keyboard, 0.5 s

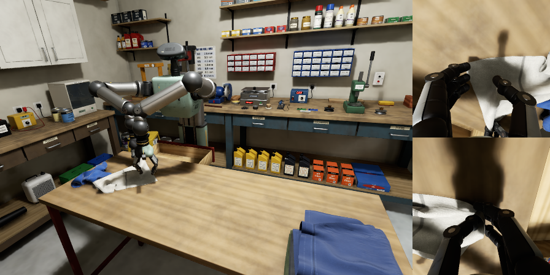R -446 590 1175, 1 100 0, 41 0 91, 0, tips 0 -5 145, 23 -5 144, 0 10 149, -23 -5 144. L -337 554 967, -2 100 -1, -98 -3 -19, 42, tips 0 31 145, 23 -29 147, 0 -29 147, -23 -29 146. Base. Camera 1463, -2 37 93, 100 5 0

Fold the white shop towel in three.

L> d12 f12 w7 e19 l1
